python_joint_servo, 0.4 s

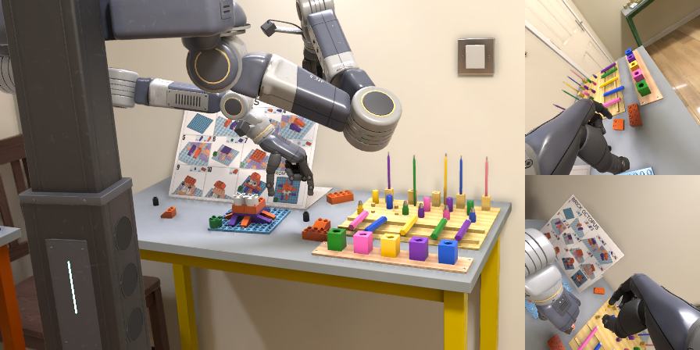R joints 83 70 -55 121 76 -94 16, 398 -320 312, 0 0 -100, 99 17 0, 9, tips 15 30 124, 15 64 126, 6 43 74, -10 40 66, -22 40 59. L joints -15 73 -93 70 71 -44 5, 361 -260 104, 0 0 -100, -12 99 0, 51, tips 15 -1 125, 15 -92 125, 6 -43 74, -10 -40 66, -22 -39 59. Torso joints 602. Base. Camera -1179 -675 600, 92 29 -27, 28 -96 -7
right.servo_j([1.446, 1.218, -0.959, 2.108, 1.324, -1.647, 0.281])
right.gripper.move(0.009)
right.move_thumb(0.015, 0.030, 0.124)
right.move_index(0.015, 0.064, 0.126)
right.move_middle(0.006, 0.043, 0.074)
right.move_ring(-0.010, 0.040, 0.066)
right.move_little(-0.022, 0.040, 0.059)
left.servo_j([-0.264, 1.266, -1.626, 1.218, 1.247, -0.769, 0.086])
left.gripper.move(0.051)
left.move_thumb(0.015, -0.001, 0.125)
left.move_index(0.015, -0.092, 0.125)
left.move_middle(0.006, -0.043, 0.074)
left.move_ring(-0.010, -0.040, 0.066)
left.move_little(-0.022, -0.039, 0.059)
torso.move(0.602)
base.move(0.000, 0.000, 0.000)

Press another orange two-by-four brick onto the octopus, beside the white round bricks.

right.servo_j([1.446, 1.217, -0.960, 2.108, 1.323, -1.646, 0.281])
right.gripper.move(0.008)
right.move_thumb(0.015, 0.029, 0.124)
right.move_index(0.015, 0.063, 0.126)
right.move_little(-0.021, 0.040, 0.059)
left.servo_j([-0.462, 1.225, -1.515, 0.934, 1.514, -0.805, -0.424])
left.move_thumb(0.015, -0.002, 0.125)
left.move_middle(0.006, -0.044, 0.073)
left.move_ring(-0.010, -0.040, 0.065)
left.move_little(-0.021, -0.039, 0.059)
